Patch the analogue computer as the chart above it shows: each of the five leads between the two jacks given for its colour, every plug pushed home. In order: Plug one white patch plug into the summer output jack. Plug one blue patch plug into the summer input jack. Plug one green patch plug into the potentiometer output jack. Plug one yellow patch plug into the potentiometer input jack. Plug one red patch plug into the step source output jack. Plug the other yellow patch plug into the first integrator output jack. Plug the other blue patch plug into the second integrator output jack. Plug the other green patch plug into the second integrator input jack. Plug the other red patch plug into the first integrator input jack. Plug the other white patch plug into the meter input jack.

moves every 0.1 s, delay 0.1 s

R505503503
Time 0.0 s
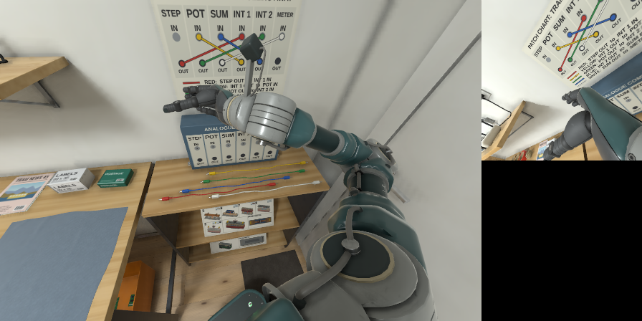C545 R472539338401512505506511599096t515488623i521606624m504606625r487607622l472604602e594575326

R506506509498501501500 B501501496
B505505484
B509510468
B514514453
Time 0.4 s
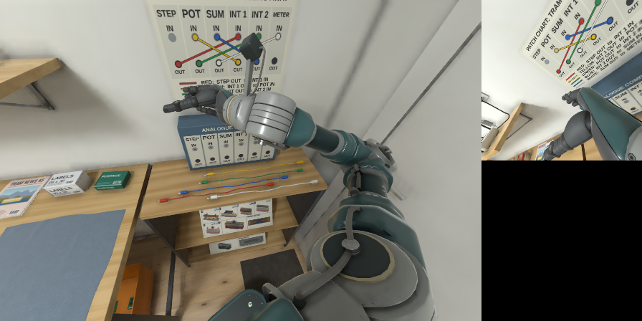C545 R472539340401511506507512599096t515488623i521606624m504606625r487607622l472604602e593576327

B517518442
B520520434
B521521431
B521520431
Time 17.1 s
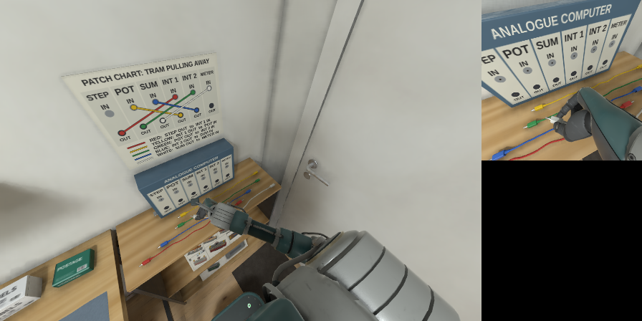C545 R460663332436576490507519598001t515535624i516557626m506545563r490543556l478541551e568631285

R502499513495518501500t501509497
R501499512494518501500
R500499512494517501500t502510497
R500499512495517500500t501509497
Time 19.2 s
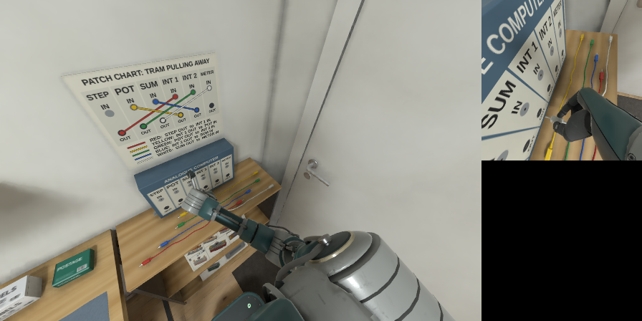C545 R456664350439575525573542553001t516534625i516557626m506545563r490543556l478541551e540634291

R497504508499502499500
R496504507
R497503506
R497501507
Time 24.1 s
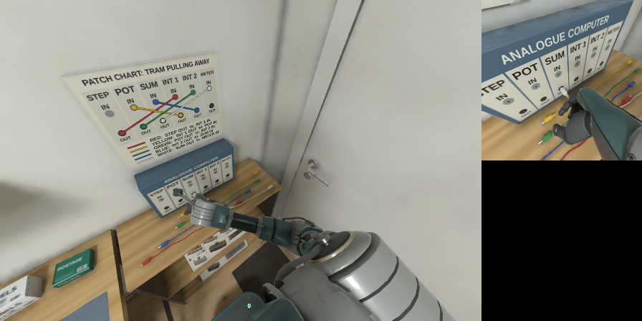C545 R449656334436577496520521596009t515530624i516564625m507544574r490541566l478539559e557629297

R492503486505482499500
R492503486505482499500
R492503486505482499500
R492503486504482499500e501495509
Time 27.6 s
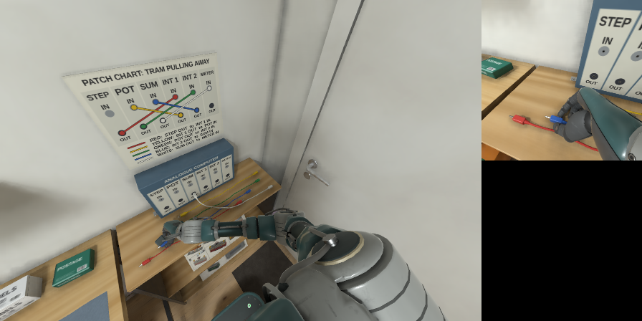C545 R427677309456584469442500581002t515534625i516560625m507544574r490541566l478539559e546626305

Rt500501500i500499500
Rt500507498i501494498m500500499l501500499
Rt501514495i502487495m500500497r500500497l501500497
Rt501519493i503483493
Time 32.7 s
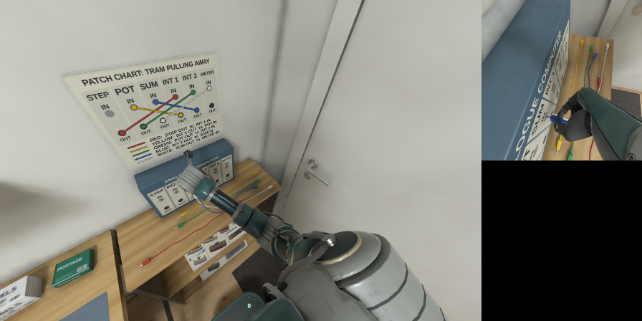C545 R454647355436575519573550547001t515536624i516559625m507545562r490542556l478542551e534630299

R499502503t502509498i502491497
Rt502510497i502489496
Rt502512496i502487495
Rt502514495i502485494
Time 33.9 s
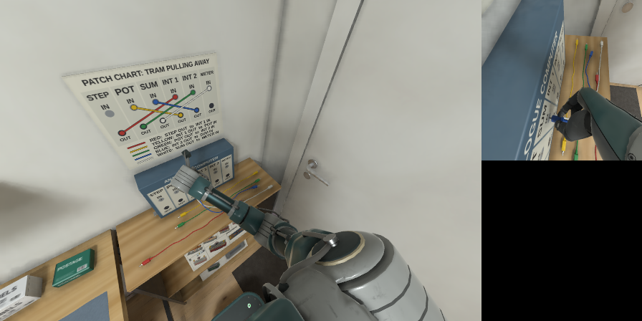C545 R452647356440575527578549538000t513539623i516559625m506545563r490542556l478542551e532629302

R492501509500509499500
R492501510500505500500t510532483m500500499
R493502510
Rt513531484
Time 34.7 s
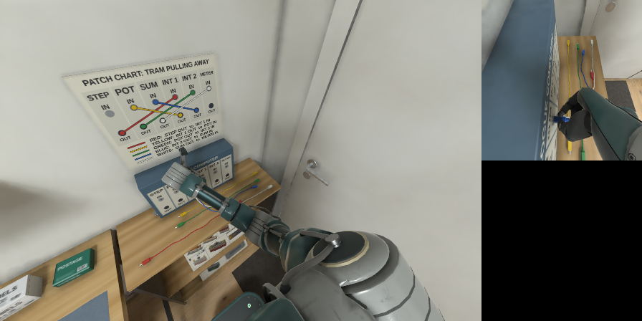C545 R450646359445577532583548528000t508541622i516559625m506545562r490542556l478542551e525627304

R501502499t501500500i500499500
R501502499t500499500i499501500
R501501501501499500500t500498500i499501500
R505494502500495500500t500498500i499501499
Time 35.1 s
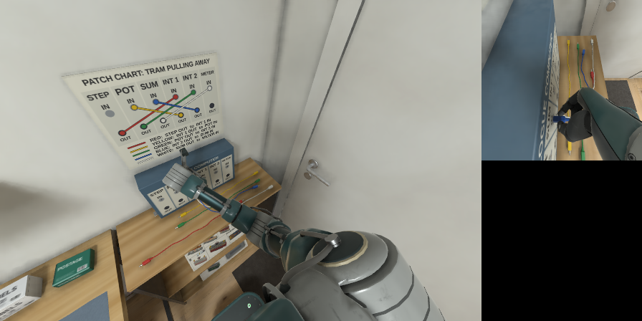C545 R451646357444576533583548529000t509539622i516562626m506545562r490542556l478542551e526627302

R510487503500491501500t500497500i499501499
R514483501501487501500t500497500i499502499
R513484497501484501500t503495501i500501500m500500502r500499504l500500502
R509491491503483500500t504495501m500499507l501498505e522501502
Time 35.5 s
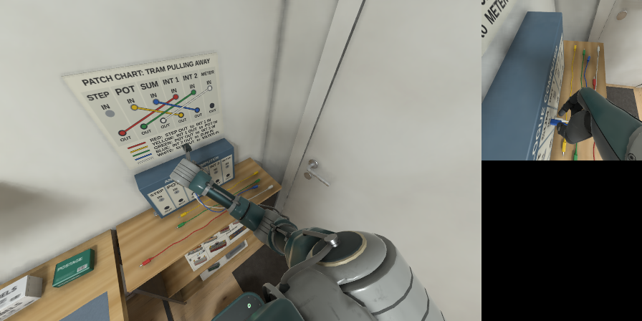C545 R456639356438575523576548544005t510535623i515564625m506545563r490542557l478542552e535627304

R504498485505483500500t504496501m500499505r500497504l500499503e521502499
R500502483505483499500t503497501m500499507r500499505l501498505e519502496
R499502485506483499500t502498501m500501504r500499505
R499503490506483500500m500501504r500501503
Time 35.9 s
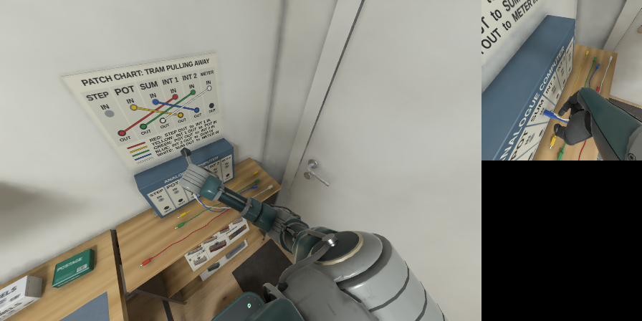C545 R456638349435575514564543563008t514531624i515564625m506543570r490540563l479540557e543627304

R499504494505483500500m500500502r500500502l500500502
R499503496505483499500m500500502
R499503496506483499500
R499503496506483500500m500500502
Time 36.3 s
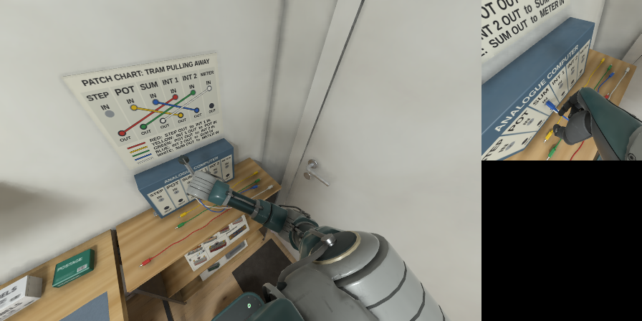C545 R456638345434575504546536581009t514530624i515564625m506544573r490540566l479539559e551626305

R498503496506483500500e514494505
R498502495505483499500
R498502496505483499500
R498503496506482500500
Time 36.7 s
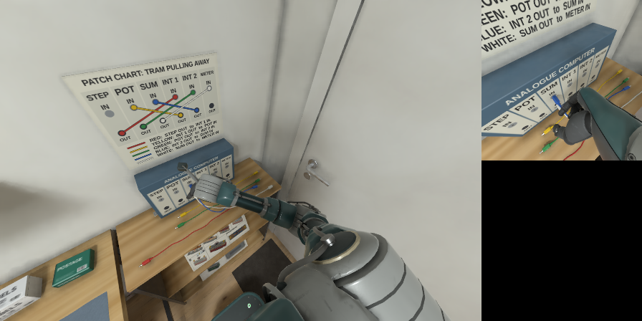C545 R454639342435576493520527594009t514530624i515564625m506544574r490540566l479539560e560622308

R498503495506482500500
R498503495506483499500
R498503496506483499500
R498504496505483499500
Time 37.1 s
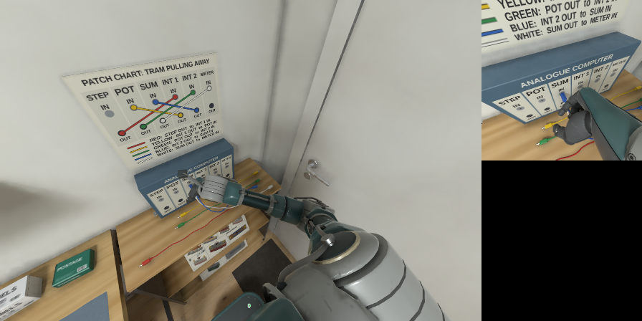C545 R453639339439578484495517598009t514530624i515564625m506544574r490540566l479539560e566618310

R498504496505483500500e507491507
R497505496506483500500e506491508
R498506497506483499500
R498506497505483499500
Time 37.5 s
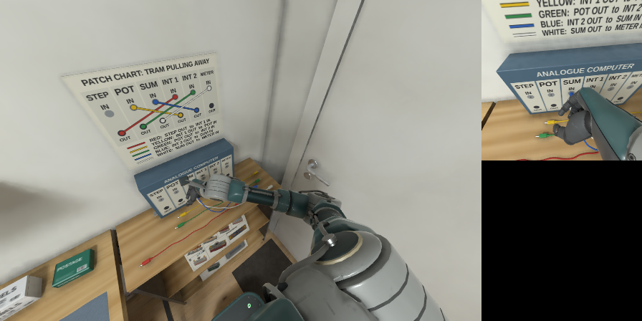C545 R452640336445580477473509596009t514530624i515564625m506544574r490540566l479539560e569615313

R497506497505483500500
R497506497506483500500
R497509496505484499500
R495520493503489499500
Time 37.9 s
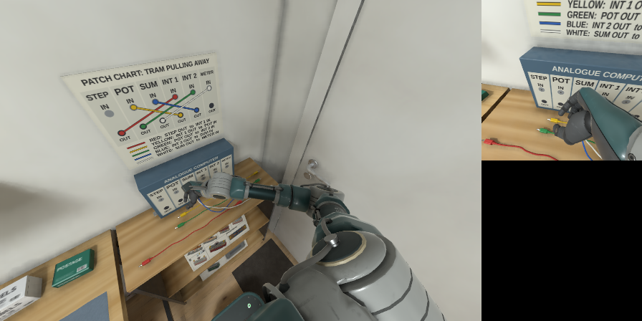C545 R451642334452583471450501586009t514530624i515564625m506544574r490540566l479539560e571610317

R492533490
R491540491
R492542494
R494540496
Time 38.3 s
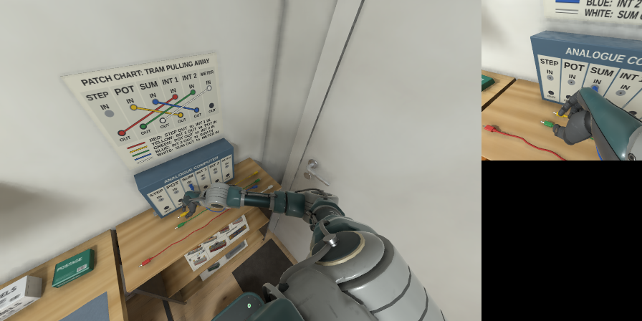C545 R448656330455584469444500583009t514530624i515564625m506544574r490540566l479539560e568614315

R495534498
R497521500e493509492
R498509501e496504496
hold
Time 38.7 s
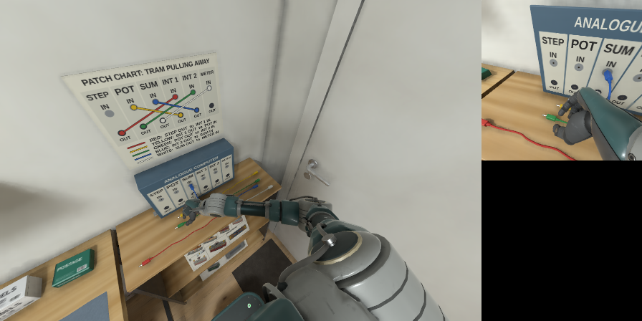C545 R446667328455584469444500583009t514530624i515564625m506544574r490540566l479539560e565619311

hold
hold
R490510502500499500500
R481518503
R482521504
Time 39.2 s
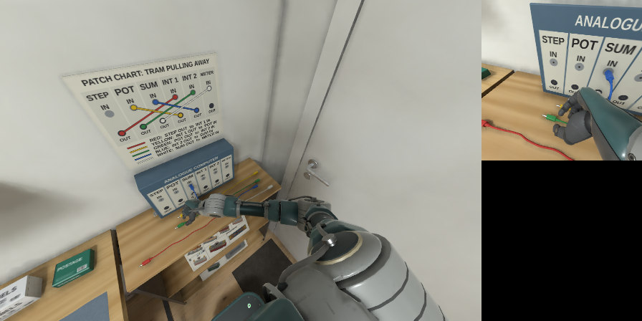C545 R444669328455584470444500583009t514530624i515564625m506544574r490540566l479539560e562619311

R489520503
R495516502
R499513502
R500508502
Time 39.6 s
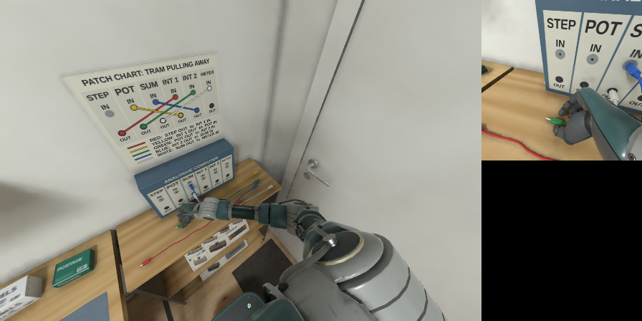C545 R439676329455584469444500583009t514530624i515564625m506544574r490540566l479539560e556622310

R500504501
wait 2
Rt500505500i500496500
hold
Ri500496500
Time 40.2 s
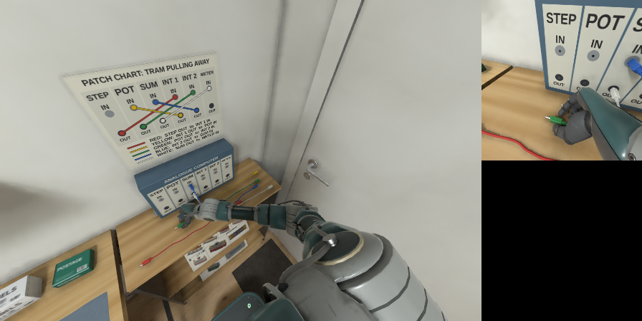C545 R439678329455584469444500583008t515530624i515563625m506544574r490540566l479539560e555622309

Rt500505500i501495500
Rt499505500
Rt499501500i500499500
R500503502t500508497i501493497m500500499r500500499l500500499
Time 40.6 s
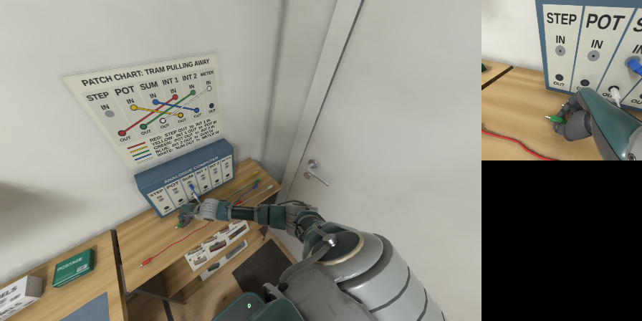C545 R439677329455584469444500583002t516535625i516559626m506544574r490540566l479539560e555622309

Rt501514494i502486494m500500497r500500497l501500497
Rt501519493i503482493
Rt501515495i503486495m500500497r500500497l501501497
Rt500509497i501492497m500500497r500500497l501500498
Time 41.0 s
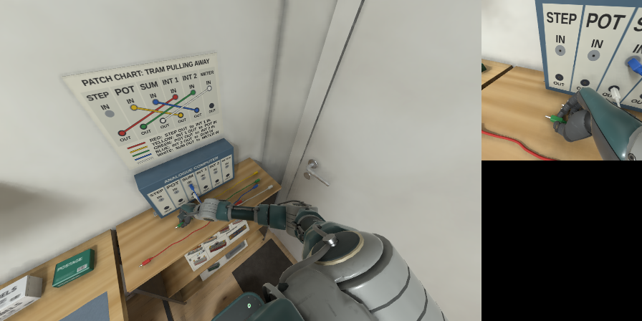C545 R439678329455584469444500583000t516536624i516557625m506544572r490540563l479539557e555622309

Rt500507498i501494498m500500497r500500497l500500498
Rm500500497r500500497l500500498
Ri501493498m500500497r500500497l500500498
Rm500500497l500501498
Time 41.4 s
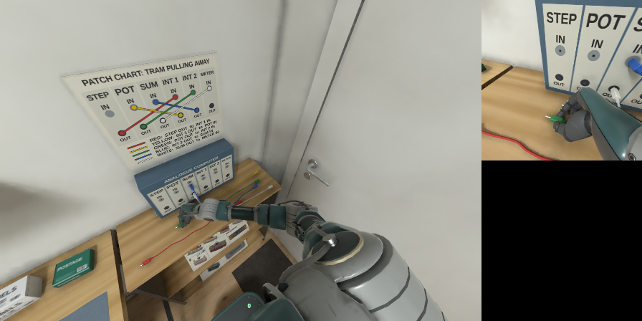C545 R439678329455584469444500583001t516536624i516558625m506544568r491540560l479540554e555622309

hold
R500495501m500500497r499501499l500501498
R500482502
R502475503500502500500
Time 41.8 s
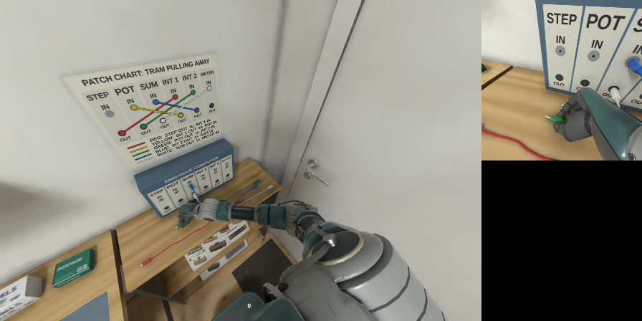C545 R439677329455584469444500583001t516535624i516558625m507544565r490540558l479541552e556622309

R504478504499506500500m500501499r500502499l500501499
R505486505498511501500
R504493504497515501500e500513481
R503497502496517501500t500508497i501492497r500501499
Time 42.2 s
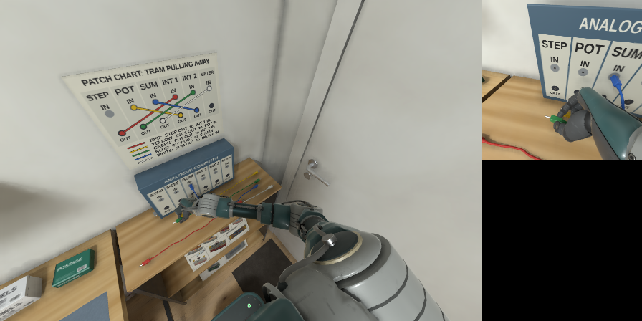C545 R440667330452583473451501587001t516535624i516558625m507545563r490542557l478542551e558623308

R503498502496518500500
R504499503497518500500
R504499503497517501500t501510497i501490497
R504499503497517501500t500509498i501492498m500500499
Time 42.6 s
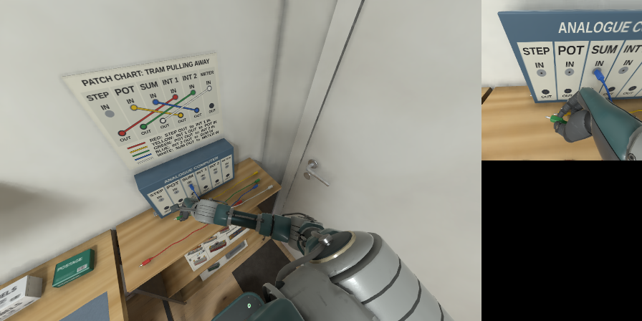C545 R442664331444581483479506598001t515535624i516558625m507545563r490543556l478542551e556630297

R504499503497518500500t500508498i501493498
R504499504497518500500t501509497i502491497
R503499504497518500500t501511496i502489496e484511479
R503499503497518500500t501509497i501491497e483509480
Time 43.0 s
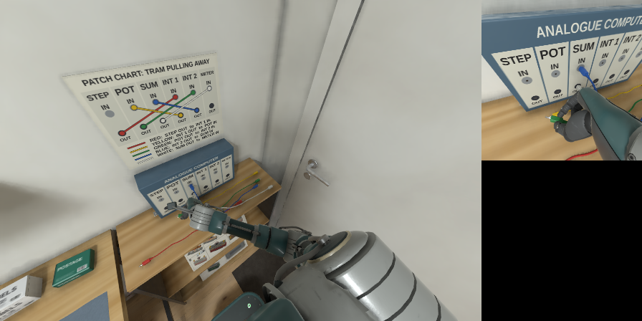C545 R443663333440580493503510599001t515536624i516558625m507545562r490543556l478542551e553633290

R503499503497518501500t501511497i501489496
R503500503497517500500t501509497i501491497e481507483
R502501503497517500500t501507498i501493498e482504493
R501500504497518500500e483501499
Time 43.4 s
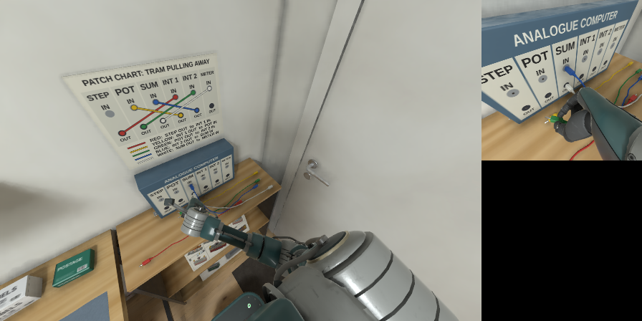C545 R445662334440580506529515595001t515536624i516558625m507545562r490543556l478542551e546636284

R501501504496518500500e482500501
R501501505496517500500e481499502
R500501506497517500500e481499504
R498503510497518500500e477498503
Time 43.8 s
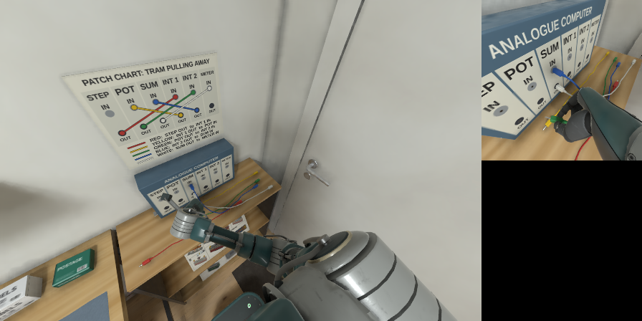C545 R445661336443580519555521581001t515536624i516558625m507545562r490543556l478542551e538636287

R494505513497518501500e471499498
R492506513497517501500
R492507512497515500500
R494506510498510500500
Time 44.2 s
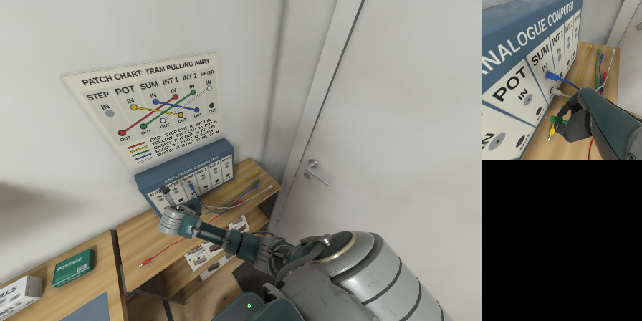C545 R443662340447580529572525565001t515536624i516558625m507545562r490543556l478542551e529635287

R497504506499505500500
hold
hold
hold
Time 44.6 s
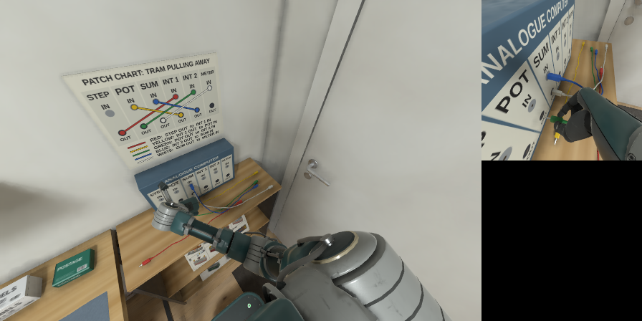C545 R442664342450580532578526557001t515536624i516558625m507545562r490543556l478542551e524634287

hold
R499502502499503499500
R498502502497506498500
R497502502497507498500e483495499
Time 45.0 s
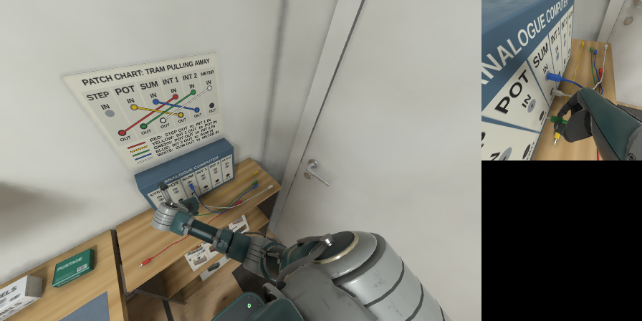C545 R442664343451581533579526555001t515536624i516558625m507545562r490543556l478542551e523634287

R497502503497506498500
R497501504498504499500e490495505
R497501505e494497507
R498502507e495498504
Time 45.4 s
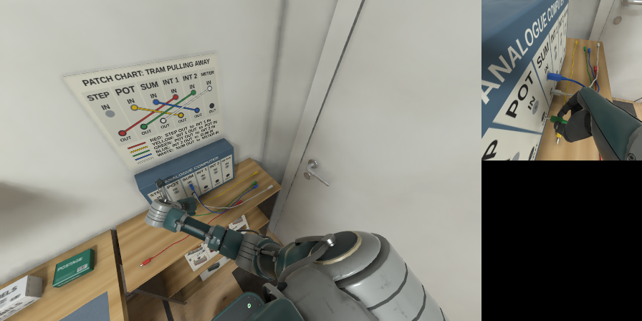C545 R441664343456583533584526547001t515536624i516558625m507545562r490543556l478542551e518632289

R497502506
hold
R499501503
hold
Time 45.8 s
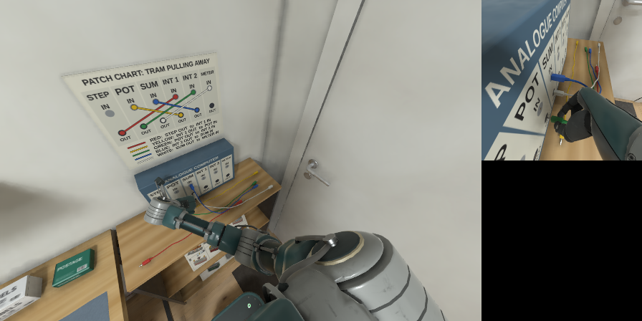C545 R440664345456583534584526547001t515536624i516558625m507545562r490543556l478542551e517630291

Rt501508498i501491497
Rt502510497i502489496
Rt502512496i502487495
Rt502517494i503483493m500499501l500500501
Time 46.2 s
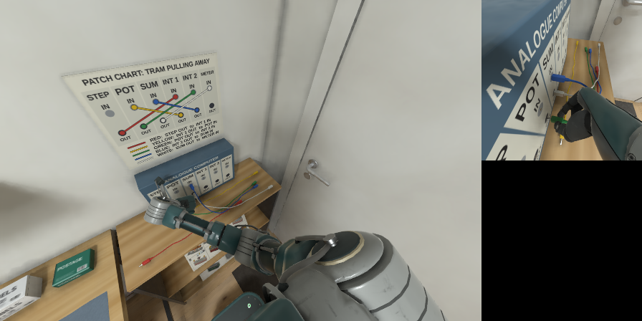C545 R440664345456583533584526547001t514536624i516558625m507545562r490543556l478542551e517630291

R499503502501500500500t504527488i505473487r500500501
R499504502502501501500t505535482i507466480
R497503504502503501500t506535482
R495502505502505501500i507465479r500500499e491496502
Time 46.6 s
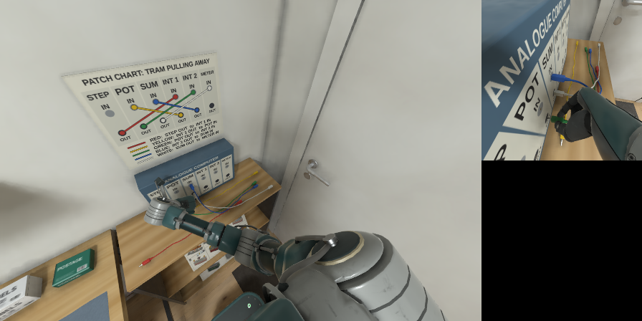C545 R440664345456583535585525547000t514537623i516557625m507544563r490543557l478542551e517631291

R493502506502508501500l501500499e487493506
R493502506501509500500e484491506
R492501506502508500500e484491505
R492501508502507501500e485492504
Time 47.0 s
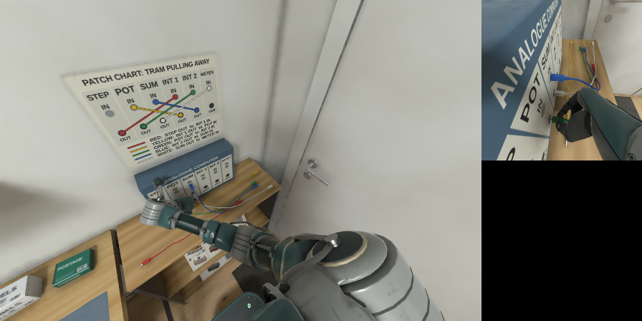C545 R438664347460581542590525537000t511538623i516558625m507544563r490543556l478542551e512627295

R492502510t511533483m500501499e488494504
R492502511501501501500e491495504
R494502507e494497501
Rt510533483
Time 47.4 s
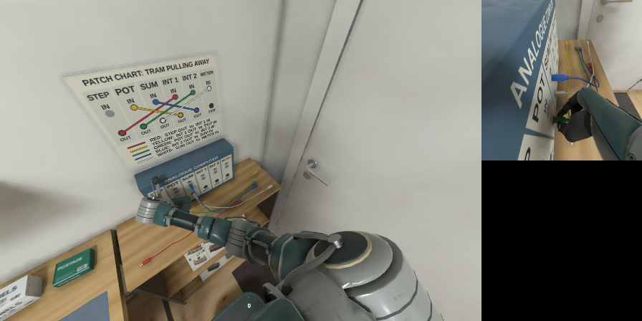C545 R436664348463581546592524532000t509539622i516558625m507545563r490543556l478542551e510625297

hold
hold
R495502506
R495502506
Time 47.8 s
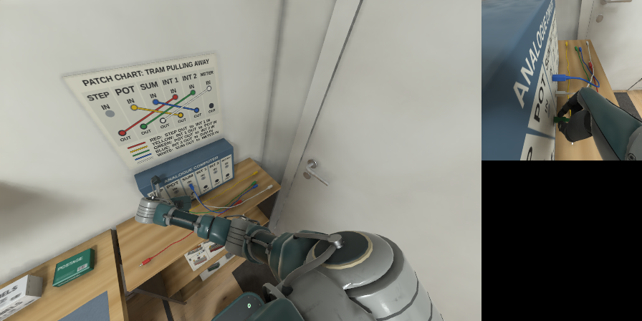C545 R436664349463581546592524532000t507540622i516558625m507545562r490543556l478542551e509625298

Rt509525489i505472486
R498502503t504509498i502490497
R501502500t500499500i499500500
R502502500t500498500i499500500
R501504500500499499500t500498499i499501499
